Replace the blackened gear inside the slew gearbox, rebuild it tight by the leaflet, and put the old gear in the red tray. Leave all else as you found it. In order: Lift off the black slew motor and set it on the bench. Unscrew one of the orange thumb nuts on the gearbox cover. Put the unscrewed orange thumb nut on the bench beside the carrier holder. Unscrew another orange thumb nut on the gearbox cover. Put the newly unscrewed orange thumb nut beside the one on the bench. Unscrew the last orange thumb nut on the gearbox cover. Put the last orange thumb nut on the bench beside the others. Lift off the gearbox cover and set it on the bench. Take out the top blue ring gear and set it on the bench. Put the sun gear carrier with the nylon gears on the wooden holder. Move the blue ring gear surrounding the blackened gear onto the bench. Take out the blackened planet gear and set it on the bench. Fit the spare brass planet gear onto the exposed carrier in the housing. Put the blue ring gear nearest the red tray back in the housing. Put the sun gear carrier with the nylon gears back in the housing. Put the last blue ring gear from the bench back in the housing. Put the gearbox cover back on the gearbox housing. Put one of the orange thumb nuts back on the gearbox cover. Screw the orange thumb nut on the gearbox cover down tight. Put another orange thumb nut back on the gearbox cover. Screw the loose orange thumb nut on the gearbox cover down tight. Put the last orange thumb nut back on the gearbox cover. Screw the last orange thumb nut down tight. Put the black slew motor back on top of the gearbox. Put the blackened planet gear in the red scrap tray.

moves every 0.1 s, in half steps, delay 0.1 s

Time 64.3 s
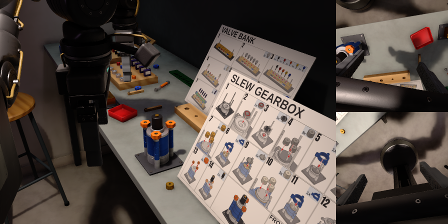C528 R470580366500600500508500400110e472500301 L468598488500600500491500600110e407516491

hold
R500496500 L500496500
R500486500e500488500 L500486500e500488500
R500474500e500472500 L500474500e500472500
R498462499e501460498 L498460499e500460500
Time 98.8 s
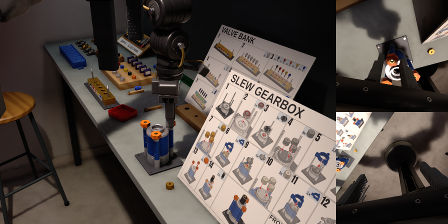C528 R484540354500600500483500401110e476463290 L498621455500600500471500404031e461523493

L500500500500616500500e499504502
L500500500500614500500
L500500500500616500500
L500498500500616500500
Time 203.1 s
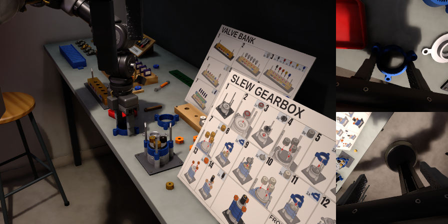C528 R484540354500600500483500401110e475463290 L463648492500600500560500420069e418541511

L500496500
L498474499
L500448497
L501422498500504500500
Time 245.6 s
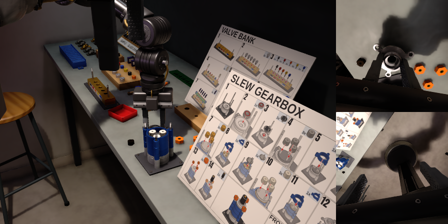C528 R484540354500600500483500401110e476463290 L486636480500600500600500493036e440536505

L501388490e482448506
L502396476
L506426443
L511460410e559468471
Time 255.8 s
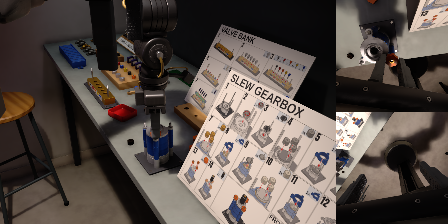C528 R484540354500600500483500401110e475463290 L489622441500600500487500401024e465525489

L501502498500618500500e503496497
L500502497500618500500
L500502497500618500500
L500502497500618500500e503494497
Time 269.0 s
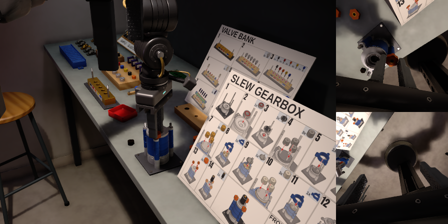C528 R484540354500600500483500401110e476463290 L489621441500600500443500418024e465524489

L500500500502616501500e504496495
L500500500501616498500
L500500500500616500500e501494498
L500500500500616500500
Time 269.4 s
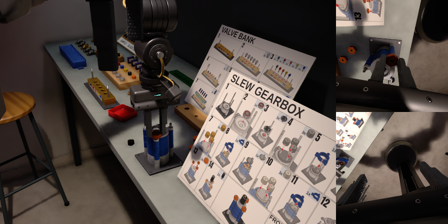C528 R484540354500600500483500401110e475463290 L489621441500600500401500488024e465523489

L500500500500616500500
L500500500500614500500e502494494
L500500500500604500500
L500500500500586500510
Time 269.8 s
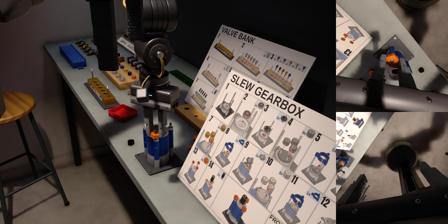C528 R484540354500600500483500401110e475463290 L489622441500600500423500564024e466522488

L500500500500552500507
hold
hold
hold
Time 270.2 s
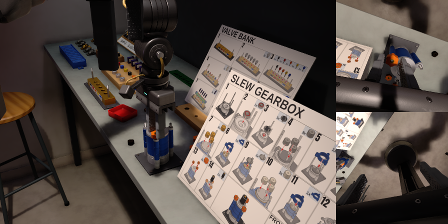C528 R484540354500600500483500401110e475463290 L489622441500600500447500585031e466522488

hold
hold
L500500500500454500500
L500500500500406500500e500500500
L498500499500384500500
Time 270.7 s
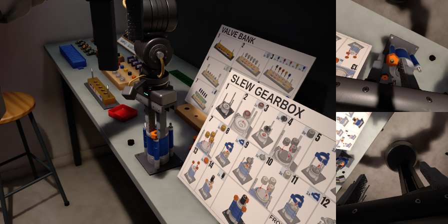C528 R484540354500600500483500401110e475463290 L489622441500600500423500563031e466523489

L498500499500386500500
L500500500500382500500
L500500500500384500500e500500500
L500500500500384500500
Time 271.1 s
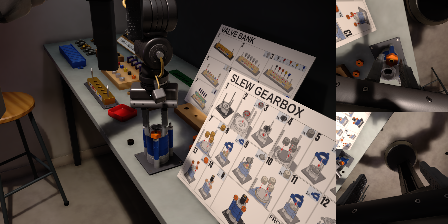C528 R484540354500600500483500401110e475463290 L489622441500600500401500486031e465524489

L500500500501384498500
L500500500500384500500
L500500500500384500500e500500500
L500500500500382500500
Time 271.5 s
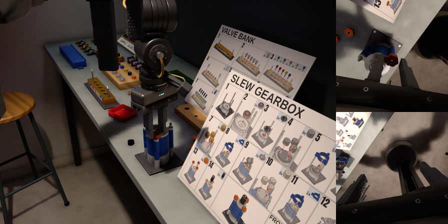C528 R484540354500600500483500401110e475463290 L489622441500600500444500417031e465524489

L498500499500384500500
L498498499500384500500
L500500500500384500500e500500500
L501500498501382498500
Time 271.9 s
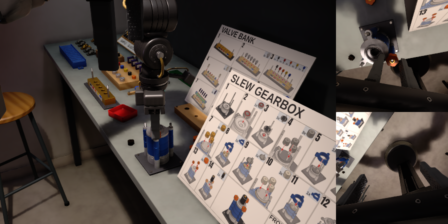C528 R484540354500600500483500401110e475463290 L489622441500600500523500403031e465525490

L501500498501382498500
L498500499500384500500
L500500500500384500500e500500500
L500500500500384500500
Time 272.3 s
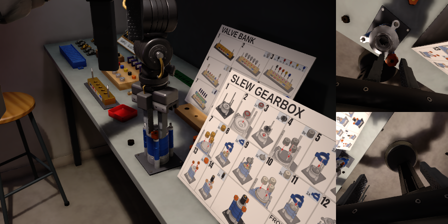C528 R484540354500600500483500401110e475463290 L489622441500600500588500453031e465526490

L500498500500384500500
L500498500500384500500
L500500500500384500500e499500504
L500500500498382499500
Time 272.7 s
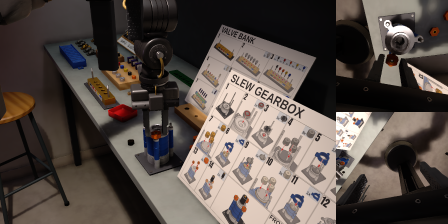C528 R484540354500600500483500401110e475463290 L489622441500600500594500533031e465527490

L498500499500386500500
L497502500500402500500e499504502
L500500500500422500468
L500498500500454500500
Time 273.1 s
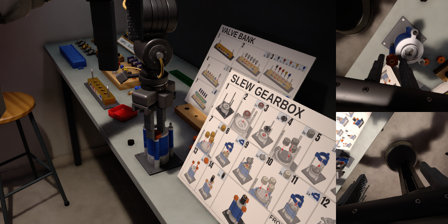C528 R484540354500600500483500401110e476463290 L489622441500600500550499587028e465528490

L500498500500482500500
hold
hold
hold
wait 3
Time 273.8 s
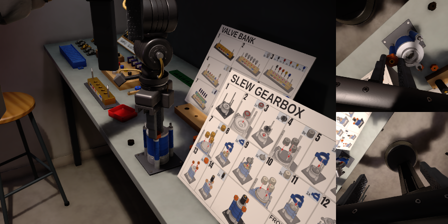C528 R484540354500600500483500401110e476463290 L489622441500600500543500590024e465528490

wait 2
L500498500500546500500
L500498500500592500500e499492502
L500498500500614500500
L500498500500616500500
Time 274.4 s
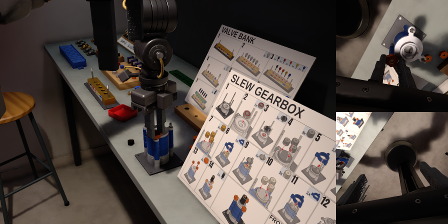C528 R484540354500600500483500401110e476463290 L489622441500600500582500557024e465527490

L500498500500616500500e500494500
L500498500500618500500
L498498499502616501500
L498498499502616501500
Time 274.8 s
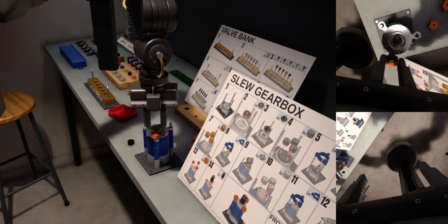C528 R484540354500600500483500401110e476462290 L489622441500600500598500478024e465527490

L498498499500618500500e501492496
L498498499500616500500
L498498499500616500500
L498498499502618501500
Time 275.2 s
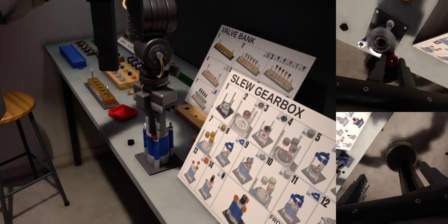C528 R484540354500600500483500401110e475463290 L489622441500600500549500413024e465526490

L497498500502616501500e504494495
L497498500500616500500
L497498500500616500500e502490494
L499498502501618498500
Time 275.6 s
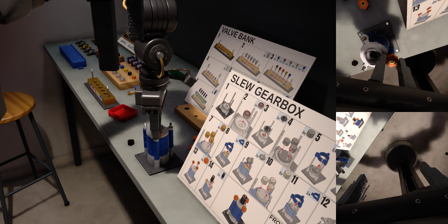C528 R484540354500600500483500401110e475463290 L489622441500600500468500405024e465525489

L499498502501618498500
L499498502503616500500
L499498502502616501500e505492494
L499498502502616501500
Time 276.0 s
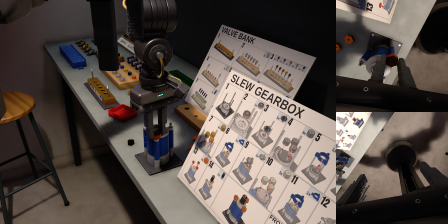C528 R484540354500600500483500401110e475463290 L489622441500600500408500461024e465524489

L499498502501616498500
L499498502500614500500
L499498502500616500500e501492498
L499498502501614498500
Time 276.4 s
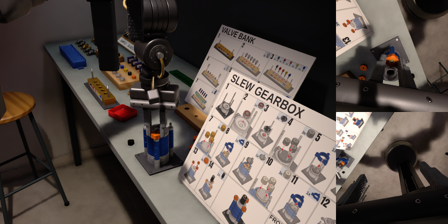C528 R484540354500600500483500401110e476463290 L489622441500600500409500542024e465523489

L499498502501600498500
L499498502500582500510
L499498502500548500506
hold
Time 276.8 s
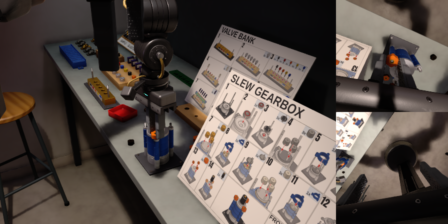C528 R484540354500600500483500401110e476463290 L489622441500600500446500584034e466523489

L500498500
hold
hold
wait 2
L498500499500452500500e501496498
